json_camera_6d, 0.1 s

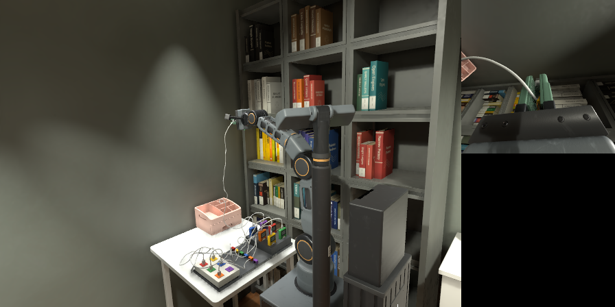R 21 -168 1333, -54 -4 84, -11 -99 -12, 10. Base. Camera 762, -6 -98 -18
{"arm": {"position": [0.021, -0.168, 1.333], "rotation": [-0.837, 0.157, -0.524, -0.113, -0.987, -0.116], "gripper": 0.010}, "base": [0.000, 0.000, 0.000]}

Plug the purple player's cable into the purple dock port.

{"arm": {"position": [0.033, -0.216, 1.323], "rotation": [-0.852, 0.149, -0.503, -0.010, -0.963, -0.268], "gripper": 0.001}, "base": [0.000, 0.000, 0.000]}
